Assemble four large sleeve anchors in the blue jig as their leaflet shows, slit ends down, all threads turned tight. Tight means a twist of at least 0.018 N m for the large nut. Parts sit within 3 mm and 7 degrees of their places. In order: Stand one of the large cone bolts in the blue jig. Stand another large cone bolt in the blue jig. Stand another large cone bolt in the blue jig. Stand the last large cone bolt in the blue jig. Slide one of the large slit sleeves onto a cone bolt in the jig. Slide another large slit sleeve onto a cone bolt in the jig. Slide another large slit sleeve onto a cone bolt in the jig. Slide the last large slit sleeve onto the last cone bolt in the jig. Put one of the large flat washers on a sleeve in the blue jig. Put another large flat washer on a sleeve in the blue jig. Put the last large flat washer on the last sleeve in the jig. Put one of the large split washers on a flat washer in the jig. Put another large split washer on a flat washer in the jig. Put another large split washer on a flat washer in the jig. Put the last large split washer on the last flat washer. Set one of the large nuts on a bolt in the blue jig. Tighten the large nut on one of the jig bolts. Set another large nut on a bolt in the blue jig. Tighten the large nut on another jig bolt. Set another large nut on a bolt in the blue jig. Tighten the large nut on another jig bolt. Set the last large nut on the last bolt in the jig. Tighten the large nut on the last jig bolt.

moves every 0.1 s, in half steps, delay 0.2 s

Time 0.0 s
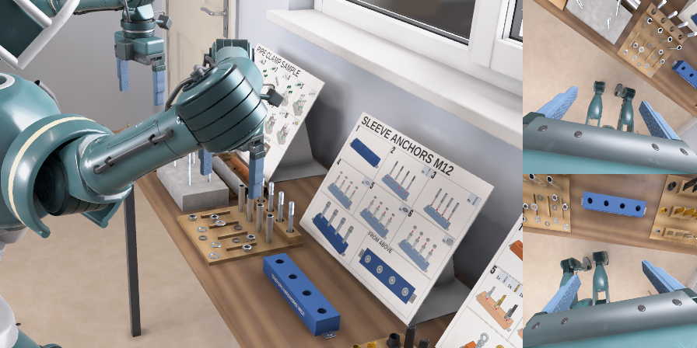C525 R495632514500600500571500430110e496570439 L445621596500600501571500430110e378582624

hold
B501502498
B504505494
B508511488
B511517482
B515522476
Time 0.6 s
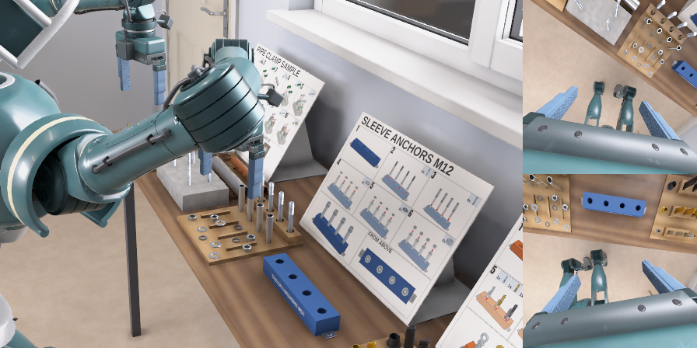C525 R495632514500600500570500429110e495570440 L447621597500600501570500429110e380582627

B518526471
B521530467
B523533464
B525536461
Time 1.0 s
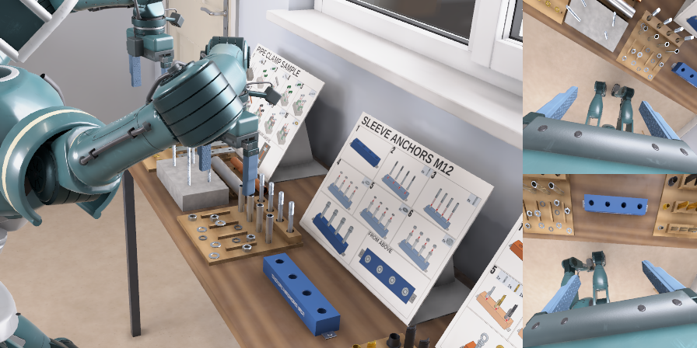C525 R493632519500600500564500423110e487570444 L451621605500600501564500423110e387582640

B526537460
B527537459
B526536460
B525534461
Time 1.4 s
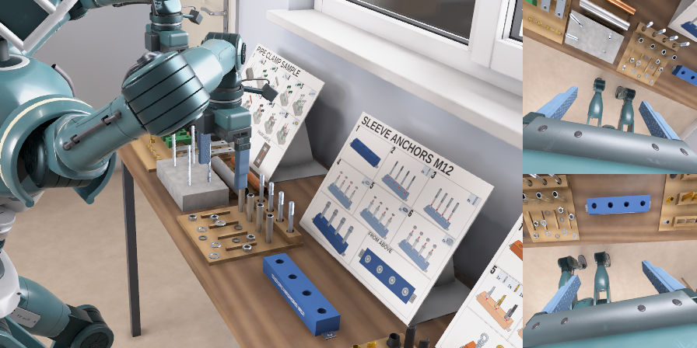C525 R491632525500600500555500417110e476570452 L460621616500600501555500416110e400582658

B523532464
B521529467
B518526472
B515521477
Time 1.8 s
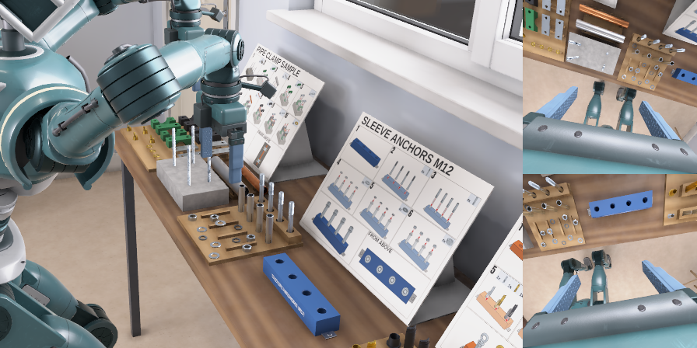C525 R490632531500600500546500411110e468570460 L469621625500600500546500411110e414582673

B511516482
B507511488
hold
hold
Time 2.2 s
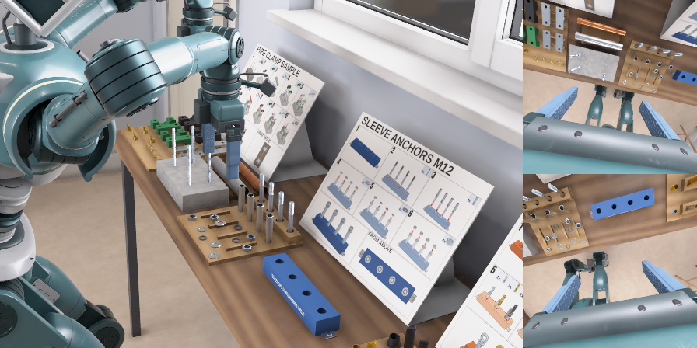C525 R490632535500600500541500409110e463570465 L474621629500600500541500409110e421582680

hold
hold
hold
L494500513
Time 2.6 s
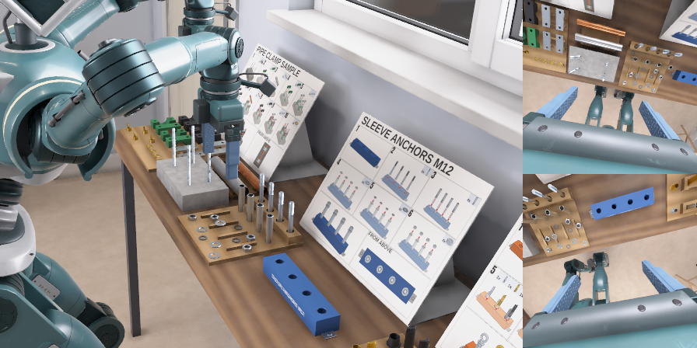C525 R490632535500600500541500409110e463570465 L473621629500600500541500409110e421582681

L487500527
L475500553
L465500576
L460500591
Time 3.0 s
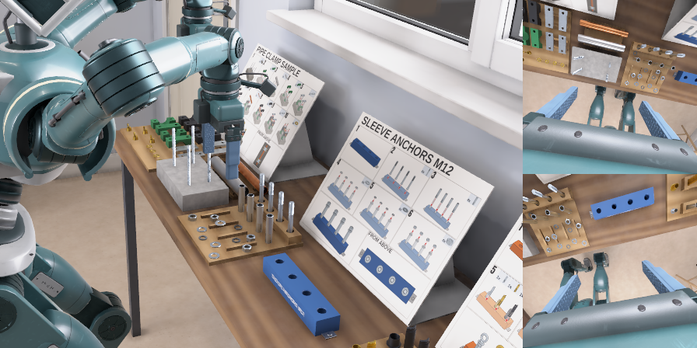C525 R490632535500600500541500409110e463570465 L471621635501600500541500409110e417584684

L457500598e423520543
L456500594
L459498587
L471500564
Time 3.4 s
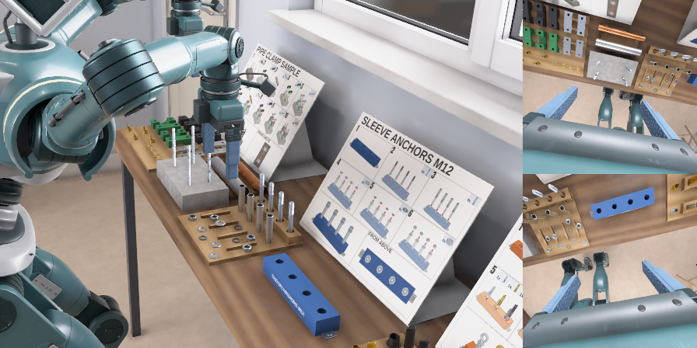C525 R490632535500600500541500409110e463570465 L462621654501600500541500409110e402589693

L483500540
L491500518
L497500507
hold
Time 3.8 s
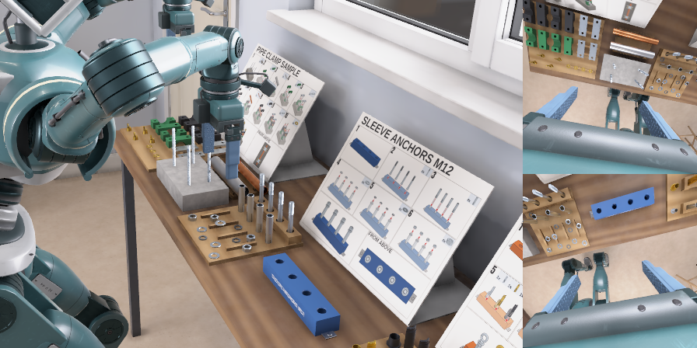C525 R490632535500600500541500409110e463570465 L457621664501600500541500409110e394592696

hold
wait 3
R506498497502502500500
R512498490504508499500
R519496484508512499500
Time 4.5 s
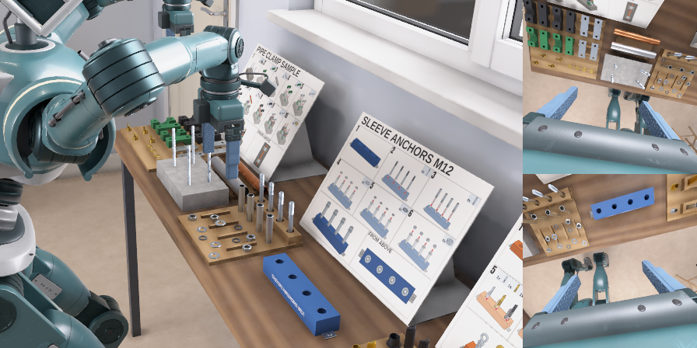C525 R490632535500600500541500409110e463570465 L457621664500600500541500409110e395592696

R526496477510516498500e485522474
R533496469512520498500e482528471
R538498464514524499500e483540464
R543502459518528501500e485554462
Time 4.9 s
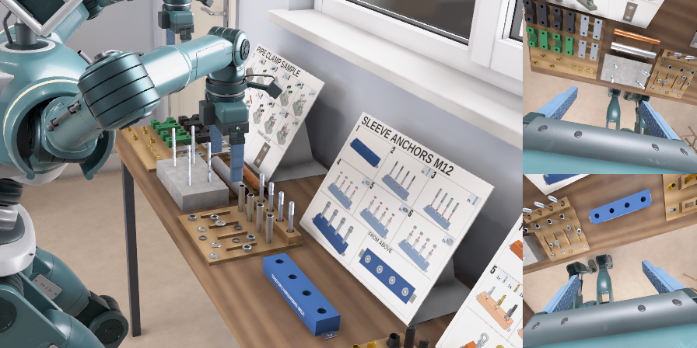C525 R494631531501600506532505405110e461576459 L457621664500600500541500409110e395592696

R545510457518530501500e485564462
R545518457521530502500e489574465
R546528461521530506500e496584470
R547538469522526510500e504590477
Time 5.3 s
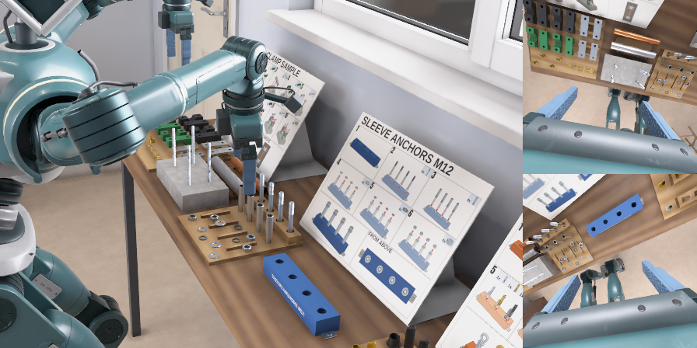C525 R503632523503598519512518402110e458589451 L457621664500600500541500409110e394592696

R545550479523524512500
R544560496521520514500e520598498
R539568515519516515500e535598512
R537572536515510517500e544594526
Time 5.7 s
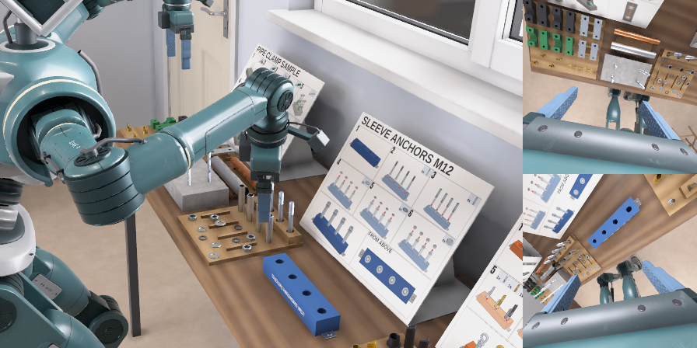C525 R513641518501594535492535407110e461609449 L457621664500600500541500409110e394591696

R535568559513504516500e557590544 L500500500
R531566578507498517500e566578559
R525564593503492514500e570560568
R521550604498488511500e574544580
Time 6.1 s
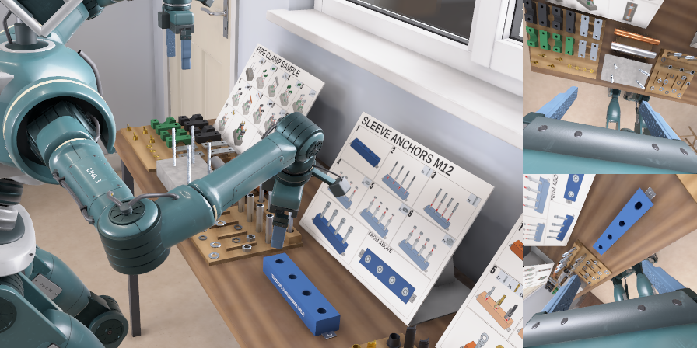C525 R521655527491589545482543412110e472628457 L457621664500600500541500409110e395592696

R516540609493484507500e573528588
R512532610486482503500e573510594
R510522608483482497500e567496595
R507512601480482493500e558486595
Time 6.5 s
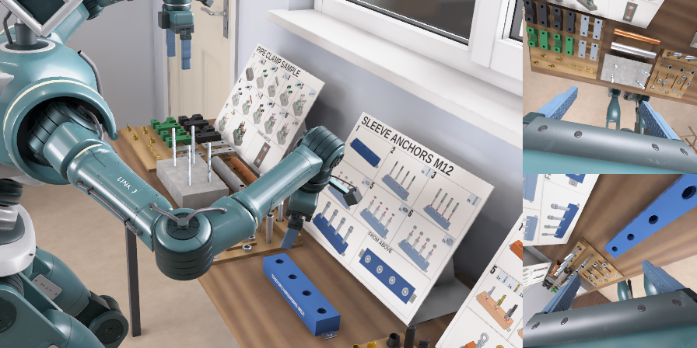C525 R525665549480589541488539409110e487634476 L457621664500600500541500409110e395591696

R507504590478482490500e550476592
R506498578477484486500e542464586
R507492568477486484500e533460577
R509488559478488482500e526460573
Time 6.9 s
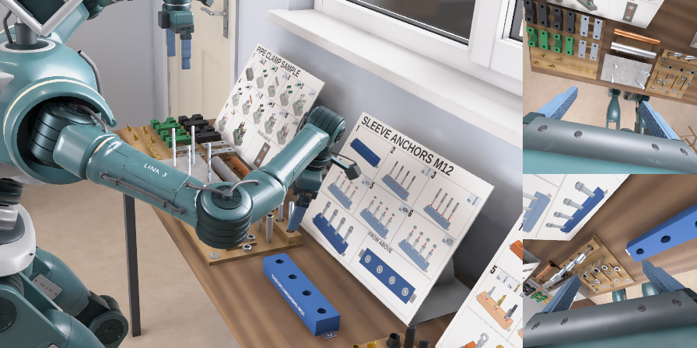C525 R526667570481595524502525403110e498629496 L457621664500600500541500409110e395592696

R509486549480490481500e520458565
R511486537483492483500e514462554
R509486529485494485500e508470541
R508488521488496488500e504478532
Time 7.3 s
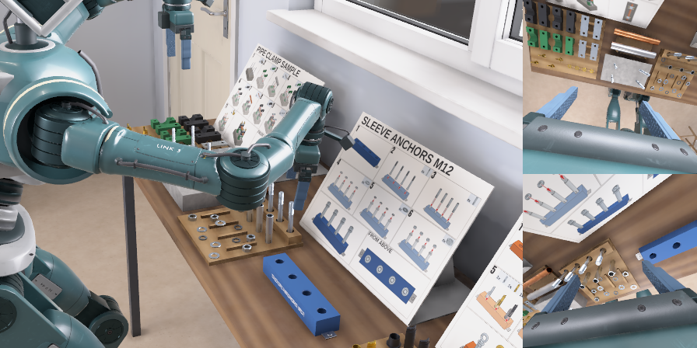C525 R527665581492599508513509401110e502621509 L457621664500600500541500409110e395592696

R505492513492498491500e502484520
R503496507497498494500e502488512
hold
R500500500
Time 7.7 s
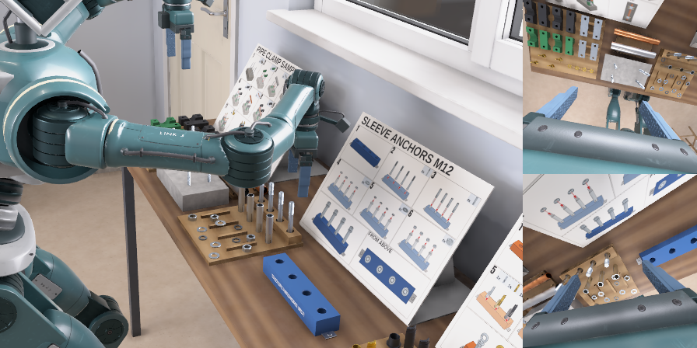C525 R529662585500600500516500401110e503617515 L457621664500600500541500409110e394591696

hold
hold
R500512500500500500460
R500524500500500500460
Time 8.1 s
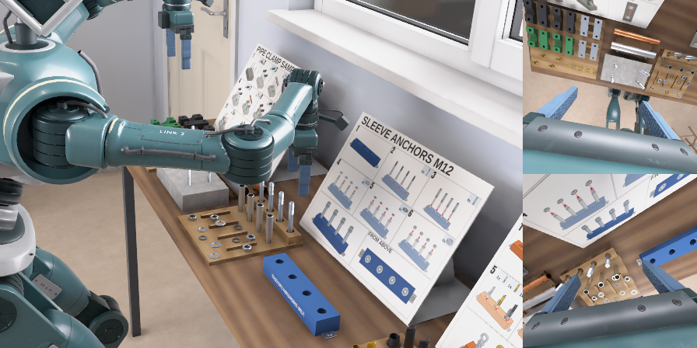C525 R529662585500600500516500401110e503617514 L457621664500600500541500409110e395592696

R500532498498500500460
R500528498498500500460
R500518500500500500460
R500506502502500500460
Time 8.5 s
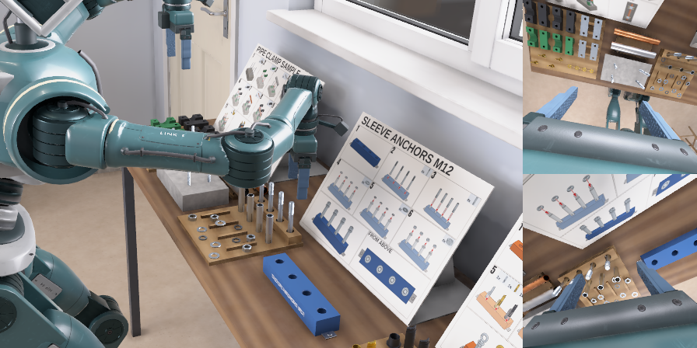C525 R529667585500600499516499401083e503619514 L457621664500600500541500409110e395592696

R500500500500500500460
R500500500500500500463
R500500500
hold
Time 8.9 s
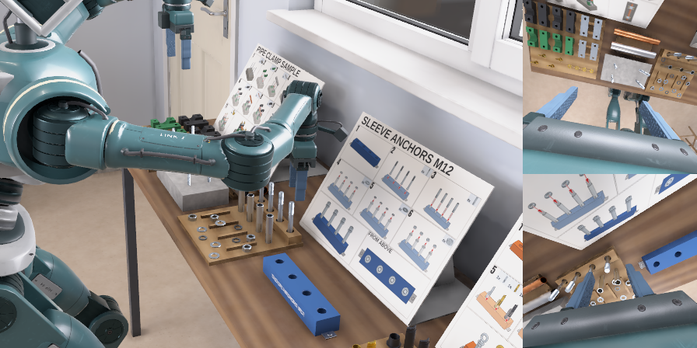C525 R529669585500600500516500401047e503620514 L457621664500600500541500409110e395592696

hold
hold
R495508505
R491518508
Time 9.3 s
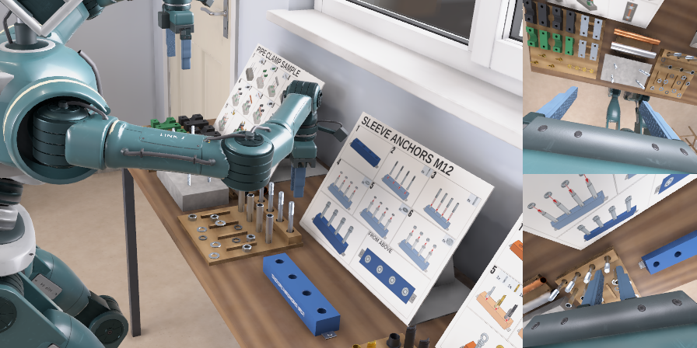C525 R529669585500600500516500401024e503620514 L457621664500600500541500409110e395592696

R489538508
R491550506
R494546503
R498532500
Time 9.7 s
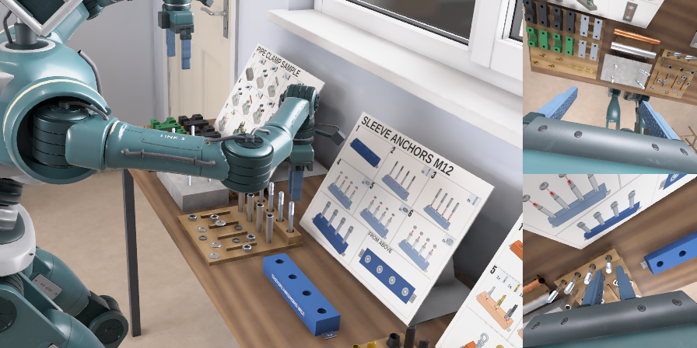C525 R527674587500600500516500401024e502623515 L457621664500600500541500409110e395592696

R500516500
R500506500
hold
hold
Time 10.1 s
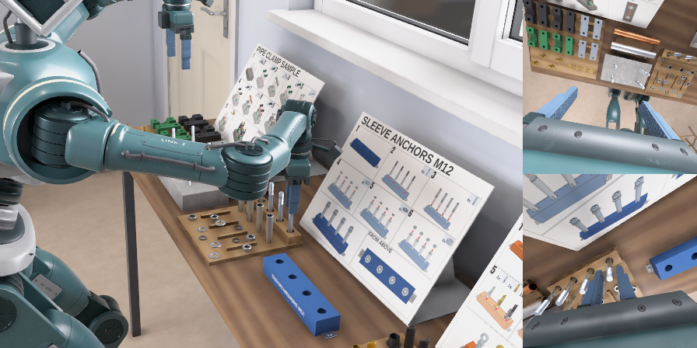C525 R526680587500600500516500401024e502625515 L457621664500600500541500409110e395592696

R500500500500500500476
hold
hold
hold
hold
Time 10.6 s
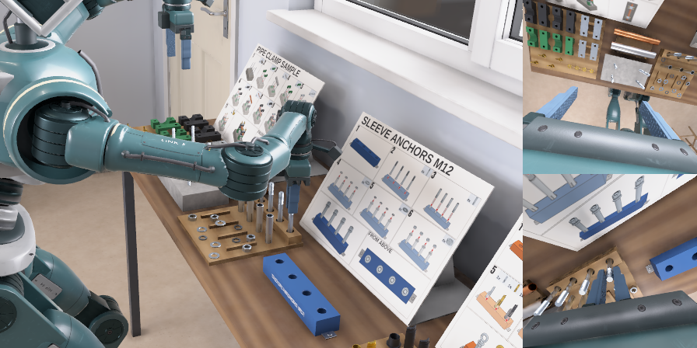C525 R526680587500600500516500401011e502625515 L457621664500600500541500409110e395592696

hold
R500494500
R500482500
R500464500
R500446500
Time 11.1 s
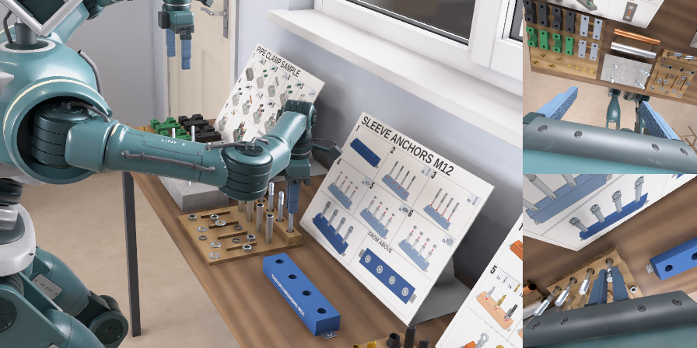C525 R526678587500600500516500401010e502624515 L457621664500600500541500409110e395592696

R503446485
R508462456
R512478424
R515488406
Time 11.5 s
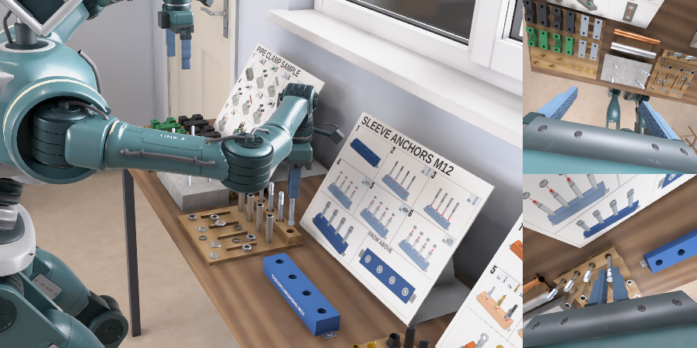C525 R527669583500600500516500401010e503620511 L457621664500600500541500409110e395592696

R515496397
R515502393
R515504393
R517504393
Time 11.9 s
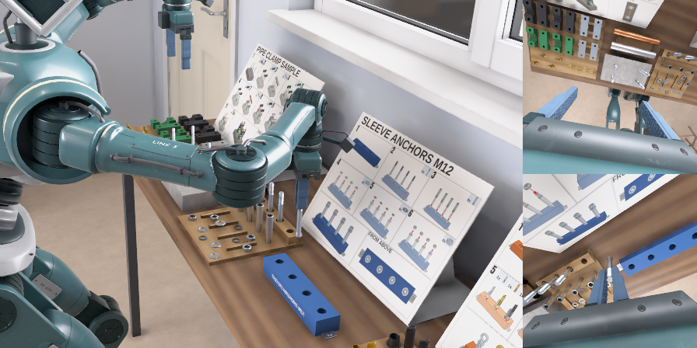C525 R531668562500600500516500401010e499619494 L457621664500600500541500409110e395592696

R517504393
R517506393
R515508393
R517508393
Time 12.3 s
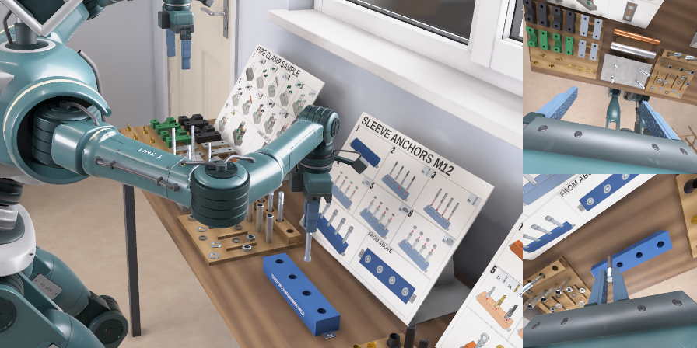C525 R535669540500600500516500401010e492619478 L457621664500600500541500409110e395592696

R516508399
R515508406
R510506423
R509504448
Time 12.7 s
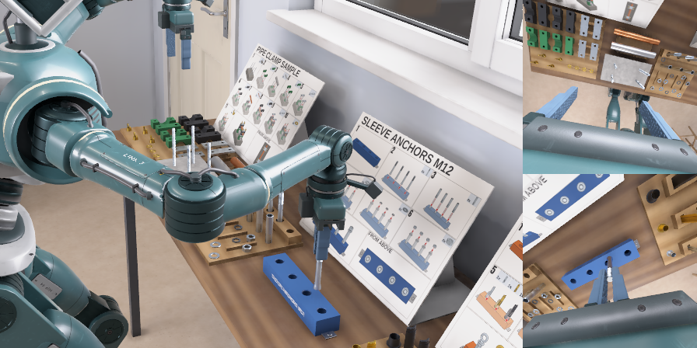C525 R538671519500600500516500401010e484618467 L457621664500600500541500409110e395592696

R505502473
hold
R500500498
hold
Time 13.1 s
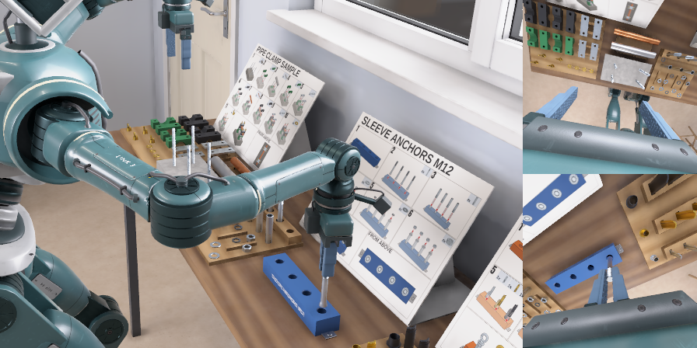C525 R540671512500600500516500401010e481618464 L457621664500600500541500409110e395592696

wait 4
R498506500
R498514502
R498514500
R500510500
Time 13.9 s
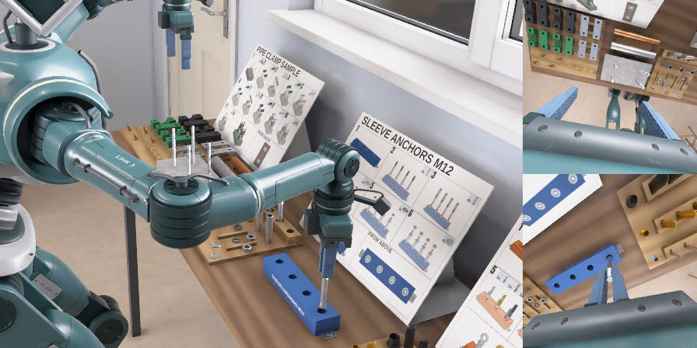C525 R539673512500600499516500401010e481618464 L457621664500600500541500409110e395592696

R500510500
R500510500
R500506500
hold
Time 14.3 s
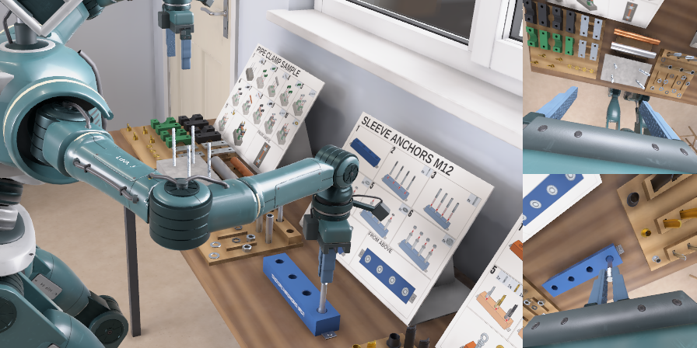C525 R539675512500600500516500401010e481619464 L457621664500600500541500409110e395592696

hold
R500510500
R500520500
R500524500
R500520500
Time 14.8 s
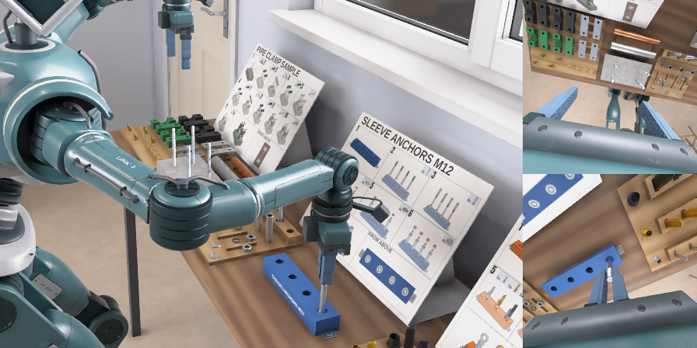C525 R539677512500600500516500401010e481619464 L457621664500600500541500409110e395592696

R498512500
hold
hold
R500504500502502502514
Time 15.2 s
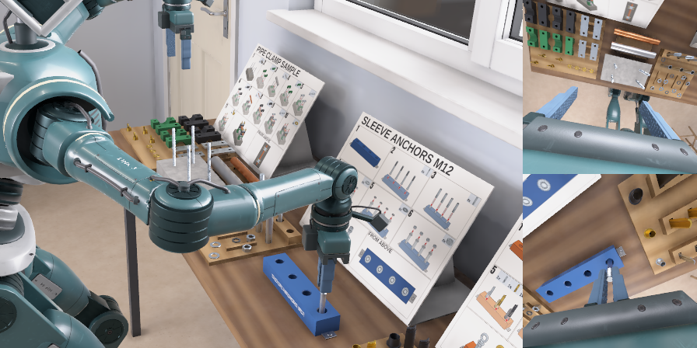C525 R539680512500600500516499401010e481620464 L457621664500600500541500409110e395592696

hold
hold
hold
R500496500
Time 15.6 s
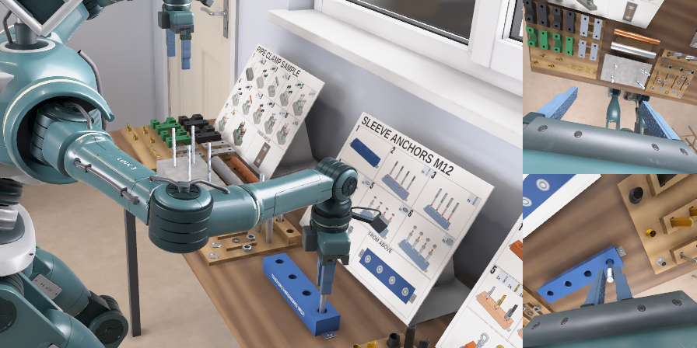C525 R539680512500600500515500401024e481620464 L457621664500600500541500409110e395592696

R500486500
R500472500
R500454500
R499446506
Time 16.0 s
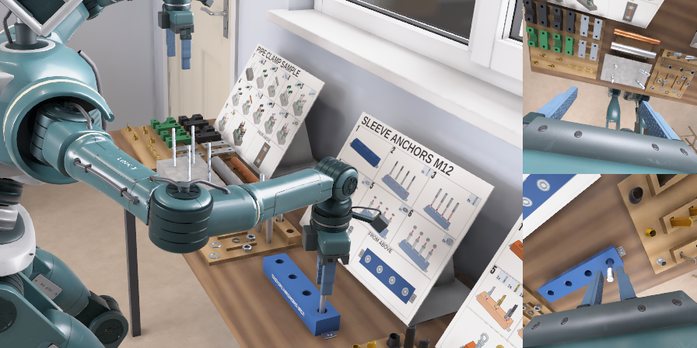C525 R539678512500600501515501401024e481619464 L457621664500600500541500409110e395592696

R494454532
R489472561
R486486586e533496537
R482494601
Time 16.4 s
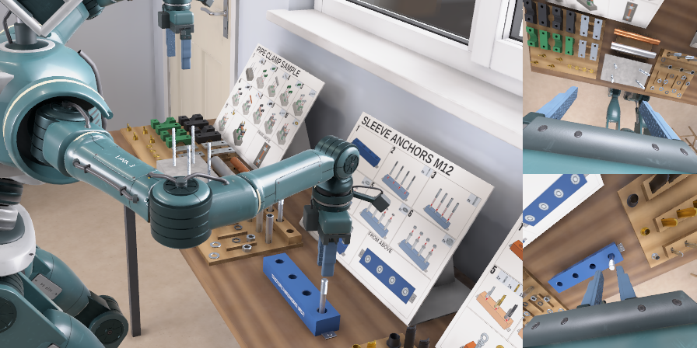C525 R538669516500600500515500401024e483618466 L457621664500600500541500409110e395592696

R479498608
R479502608
R481504605500498500500
R481506605
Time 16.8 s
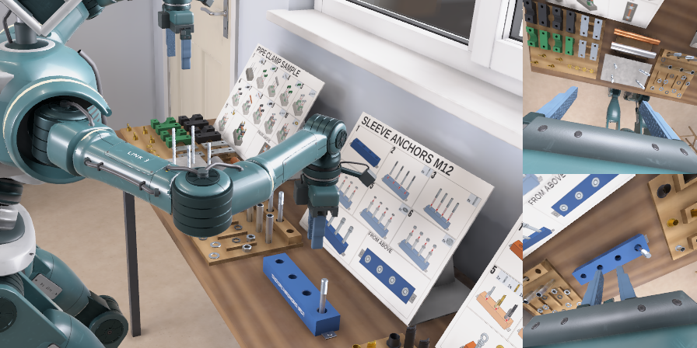C525 R534667537500600500515500401024e491619477 L457621664500600500541500409110e395591696

R481508607
R481508605
R479508606500500500500
R479508606
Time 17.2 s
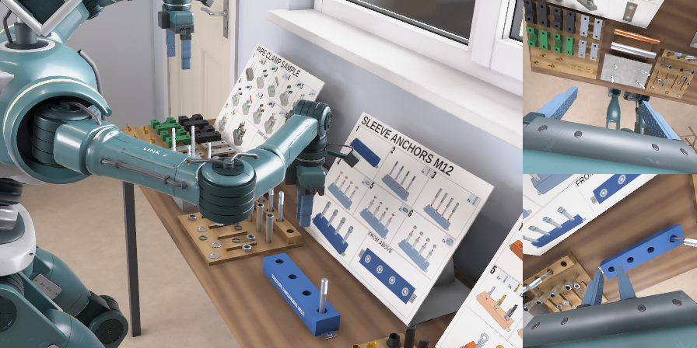C525 R530669559500600500516500401024e498621492 L457621664500600500541500409110e395591696

R481508605
R481510605
R482510599
R482510591
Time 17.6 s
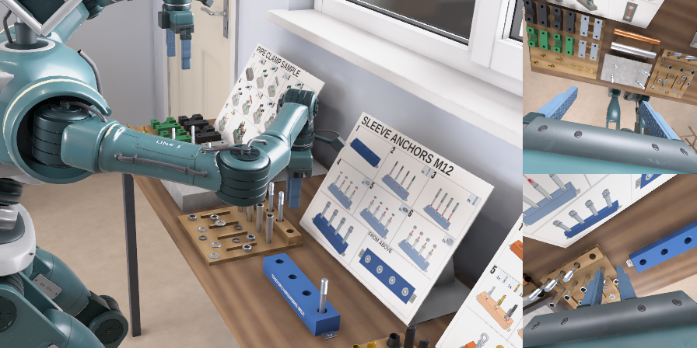C525 R525670581500600500516500401024e502622511 L457621664500600500541500409110e395591696

R488506565
R494504542
R497502519
hold
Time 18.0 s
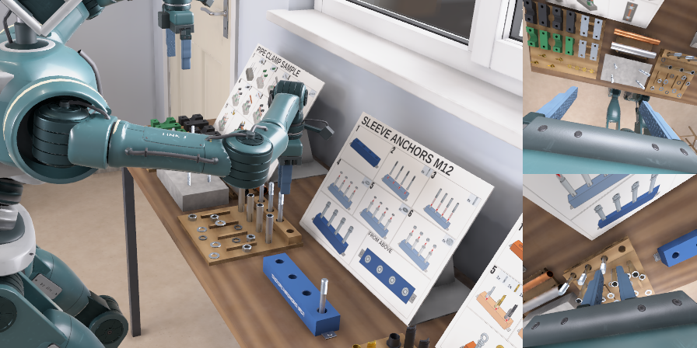C525 R522672597500600500516500401024e502623525 L457621664500600500541500409110e395591696

hold
R500500500
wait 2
R500514500
R498530500
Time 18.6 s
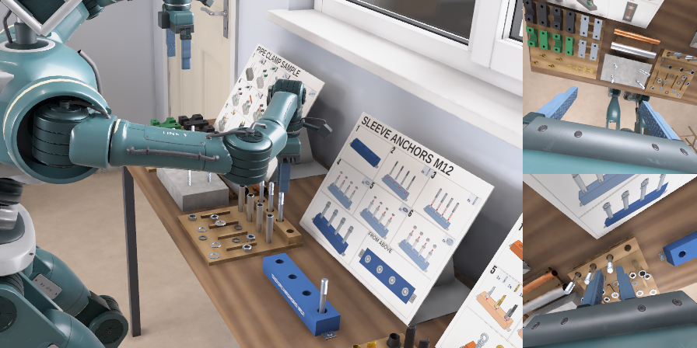C525 R521672599500600500516500401024e502623525 L457621664500600500541500409110e394591696

R498538498
R500534500
R500522498
hold
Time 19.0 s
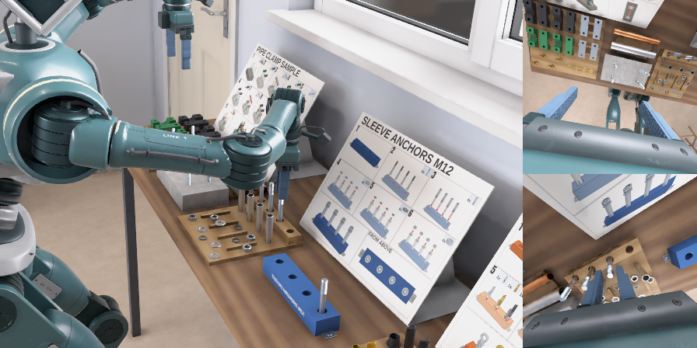C525 R521679599500600500516500401024e502626525 L457621664500600500541500409110e394591696

R500500500
hold
R500498500500500500476
R500498500
hold
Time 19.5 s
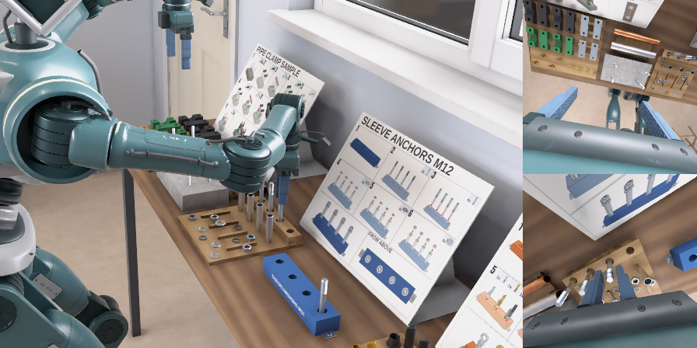C525 R521680599500600500516500401024e502626525 L457621664500600500541500409110e394592696

hold
hold
hold
R500498500
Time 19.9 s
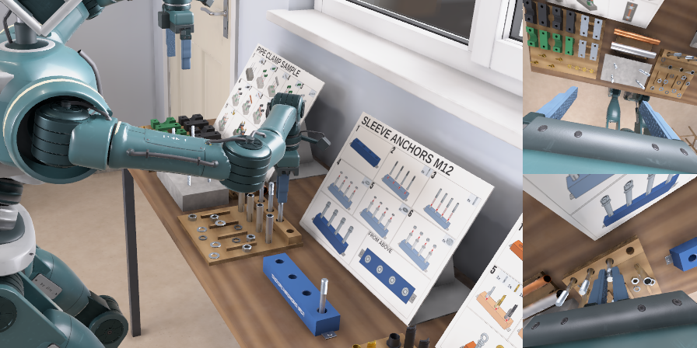C525 R521680599500600500516500401010e502626525 L457621664500600500541500409110e394591696

R500488500
R500472500
R500448500
R501428496
R505420471
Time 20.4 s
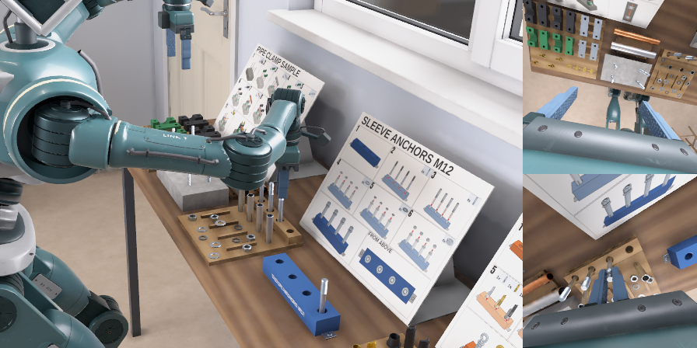C525 R521674598500600500516500401010e502624525 L457621664500600500541500409110e394591696

R509432441
R512458414
R514478402
R513498396
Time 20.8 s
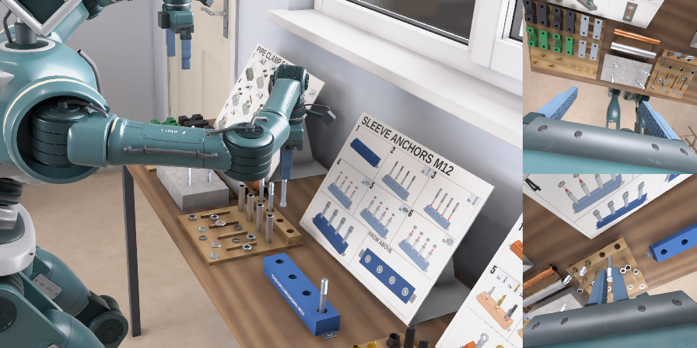C525 R523661588500600500516500401010e503617515 L457621664500600500541500409110e394592696

R515506395
R515512395
R515516397
R513520398
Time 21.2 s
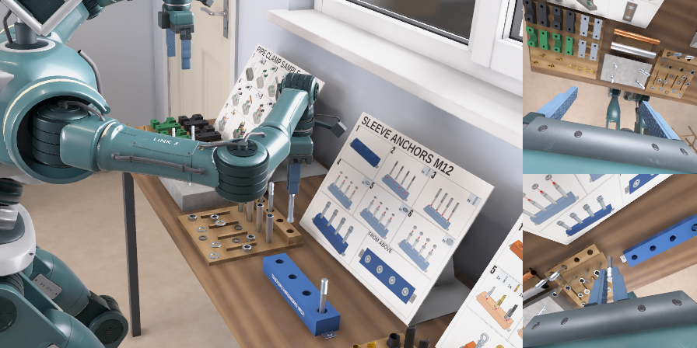C525 R526661566500600500516500401010e500618496 L457621664500600500541500409110e394592696

R515524395
R515524397
R514526400
R513524408
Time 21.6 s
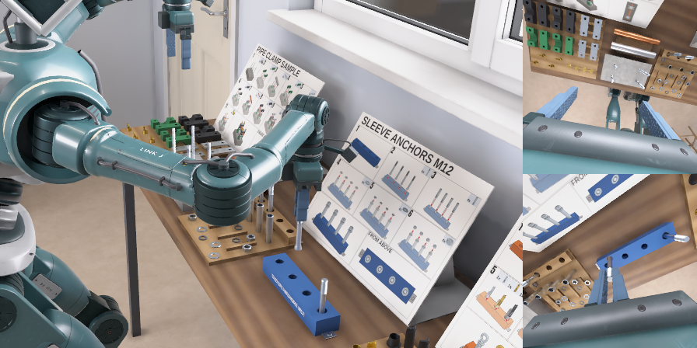C525 R530666545500600500516500401010e493619479 L457621664500600500541500409110e394592696

R511524419
R509518439
R505512460
R503504481
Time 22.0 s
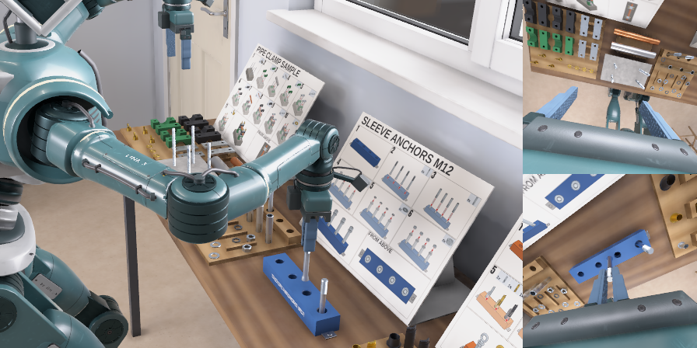C525 R533671528500600500516500401010e485619469 L457621664500600500541500409110e394592696

hold
hold
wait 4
R500504500
R500510500
